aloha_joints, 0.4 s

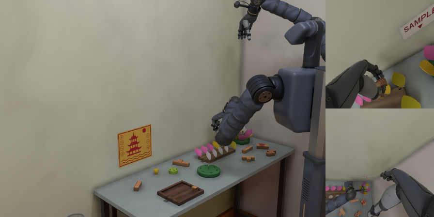R joints 144 -12 -88 50 -76 100 -117, 451 141 1380, 0 0 -100, 100 0 0, 96, tips 15 -12 123, 21 106 124, 4 106 125, -13 107 122, -28 104 102. L joints 28 19 -30 100 -4 -99 62, 570 223 823, 1 0 -100, -79 -62 -1, 18, tips 15 -29 124, 24 -62 125, 7 -62 125, -10 -42 57, -22 -41 51. Torso joints 679. Base. Camera -1357 952 1509, 95 -19 -26, -20 -98 -2
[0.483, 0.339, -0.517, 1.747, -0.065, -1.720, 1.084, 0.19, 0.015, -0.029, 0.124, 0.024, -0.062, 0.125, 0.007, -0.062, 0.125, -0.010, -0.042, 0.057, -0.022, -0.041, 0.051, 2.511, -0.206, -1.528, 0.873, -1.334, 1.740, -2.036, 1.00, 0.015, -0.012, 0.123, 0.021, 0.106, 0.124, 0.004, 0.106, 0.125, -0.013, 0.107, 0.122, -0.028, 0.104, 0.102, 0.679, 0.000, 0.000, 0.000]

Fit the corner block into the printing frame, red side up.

[0.111, 0.734, -0.308, 2.134, 0.292, -1.456, 0.832, 0.04, 0.017, -0.046, 0.118, 0.023, -0.053, 0.123, 0.006, -0.055, 0.122, -0.011, -0.042, 0.056, -0.022, -0.042, 0.051, 2.512, -0.204, -1.528, 0.877, -1.335, 1.740, -2.033, 1.00, 0.015, -0.012, 0.123, 0.021, 0.106, 0.124, 0.004, 0.106, 0.125, -0.013, 0.107, 0.122, -0.028, 0.104, 0.102, 0.679, 0.000, 0.000, 0.000]
